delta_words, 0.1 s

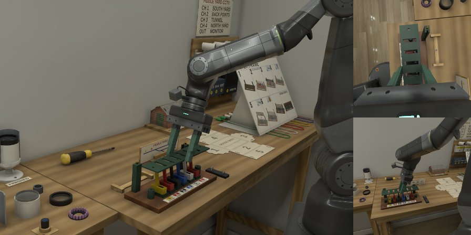R 39 386 994, -20 94 -28, -81 0 59, 49. Base. Camera 486, 2 28 96, 100 -8 0

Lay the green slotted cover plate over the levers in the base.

R right 1 down 1 tipaway 0 close 10 B500500500
